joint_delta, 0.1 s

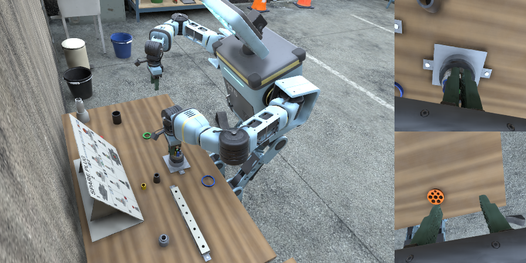R joints 128 72 -106 122 -87 86 -130, 407 -347 166, 0 0 -100, -1 -100 0, 58. L joints 112 24 -101 100 86 -78 74, 472 77 87, 1 0 -100, -5 -100 0, 5. Torso joints 435. Base. Camera 777 828 954, -37 -64 -67, -90 42 8

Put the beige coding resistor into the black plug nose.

L495499498498495503500501 B500500500
